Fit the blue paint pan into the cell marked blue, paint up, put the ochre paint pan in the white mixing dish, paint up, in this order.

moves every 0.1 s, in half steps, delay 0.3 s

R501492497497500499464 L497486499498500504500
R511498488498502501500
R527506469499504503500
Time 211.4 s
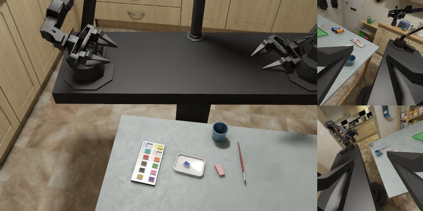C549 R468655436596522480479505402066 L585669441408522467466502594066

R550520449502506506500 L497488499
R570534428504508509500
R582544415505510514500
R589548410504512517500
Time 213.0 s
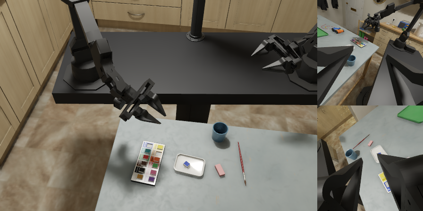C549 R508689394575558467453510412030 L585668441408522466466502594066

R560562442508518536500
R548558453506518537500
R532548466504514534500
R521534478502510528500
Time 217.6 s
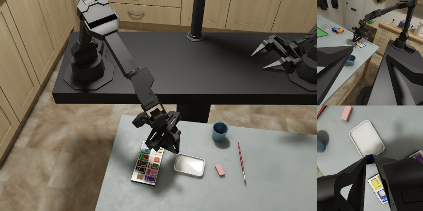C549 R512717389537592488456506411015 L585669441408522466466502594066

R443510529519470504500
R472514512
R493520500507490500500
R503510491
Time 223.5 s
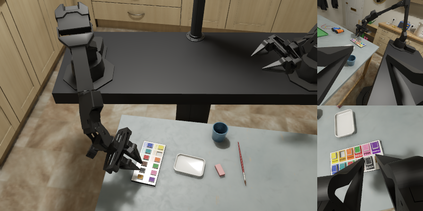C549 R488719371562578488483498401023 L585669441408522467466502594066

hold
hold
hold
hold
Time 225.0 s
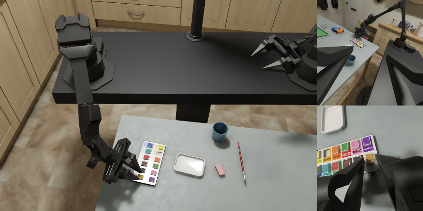C549 R488727368564576487482498402023 L585669441408522467466502594066

R509492499497498499487
hold
hold
hold
hold
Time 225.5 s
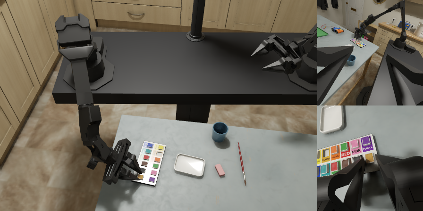C549 R488727368564576487482498402022 L585669441408522467466502594066

hold
R508490497497498499490
R510474493494500499500
R511454488492500498500
R512442485491500497500
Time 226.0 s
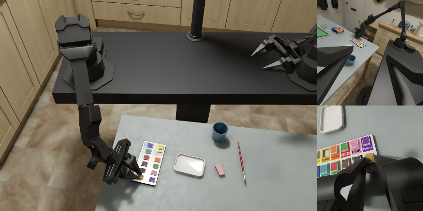C549 R488727368564576487482498402015 L585669441408522467466502594066

R514428485
R533416495491504497500
R559410508492508498500
R592414522492510498500
R621428536493508497500
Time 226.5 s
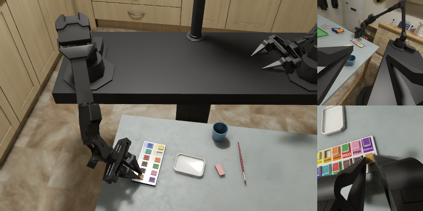C549 R488725368564576487481498402015 L585669441408522467466502594066

R635452539496508498500
R640470535496508498500
R641480533494510499500
R639484527493510497500
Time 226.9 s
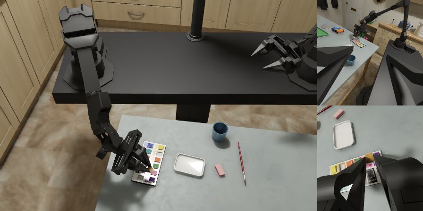C549 R498718370563576483476498403015 L585669441408522467466502594066

R617498519494510499500
R591504513494508499500
R553506503
R527502496
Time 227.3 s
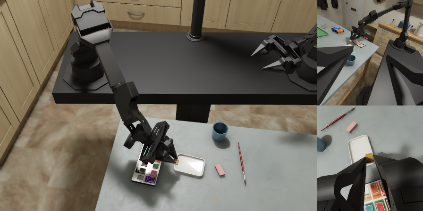C549 R519717377561576480470499405015 L585669441408522467466502594066

R512494492
hold
hold
hold
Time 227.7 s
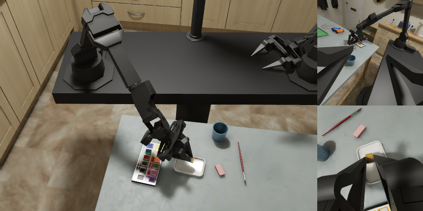C549 R529722380560577478467498406015 L585669441408522467466502594066

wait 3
R506494498497500499500
R504502499
R504508499
R507512500
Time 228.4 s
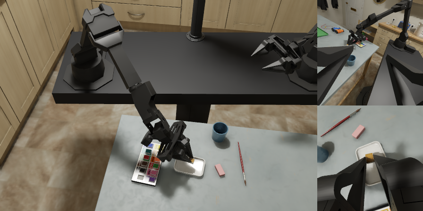C549 R529722380560577477466498406015 L585669441408522467466502594066

R511508498
R514500493496500498500
R514496493495500496500
R515490490
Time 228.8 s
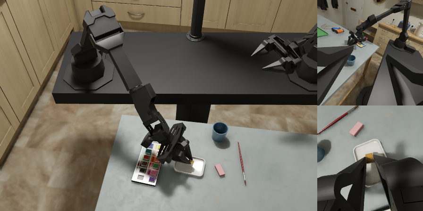C549 R529725380559577477466498406015 L585669441408522467466502594066

R515486490
hold
hold
hold
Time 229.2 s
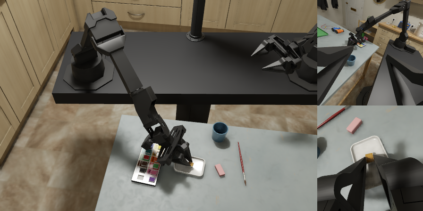C549 R529728380559577477466498406015 L585669441408522467466502594066

R513480491495498496511
hold
hold
hold
R512472492
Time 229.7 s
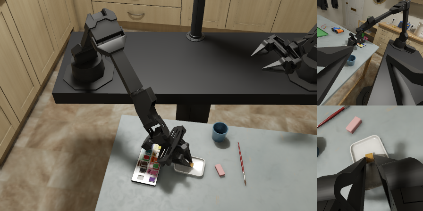C549 R529728380559577477466498406025 L585669441408522467466502594066

R512454489494500495500
R511430488491502494500
R502404489
R492378491491502494514
R472360502
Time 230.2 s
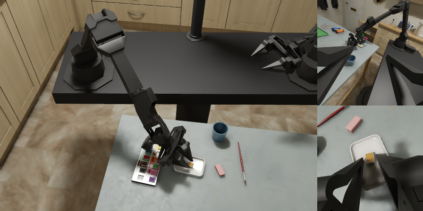C549 R529728380559577477466498406026 L585669441408522467466502594066

R455356511495502496500
R447366512
R451388509
R466420506
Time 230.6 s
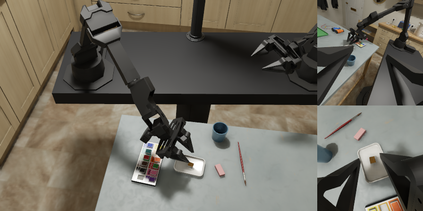C549 R528716381560577476466498406040 L585669441408522467466502594066

hold
hold
hold
hold
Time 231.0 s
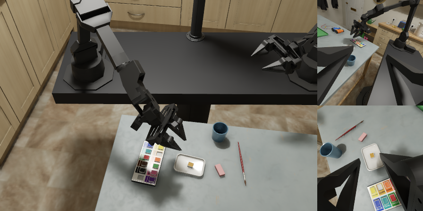C549 R521704383560577476465497406040 L585669441408522467466502594066

R497466495495502496500
hold
hold
hold
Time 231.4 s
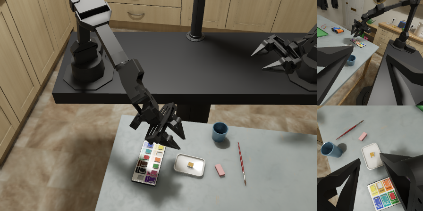C549 R521704383559577476465498406040 L585669441408522467466502594066

hold
hold
hold
hold
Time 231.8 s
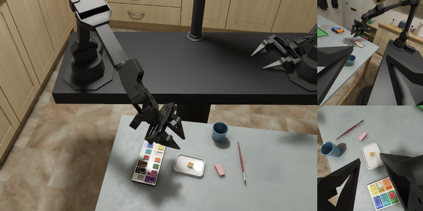C549 R521704384559577476465498406040 L585669441408522467466502594066

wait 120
R502466492
done
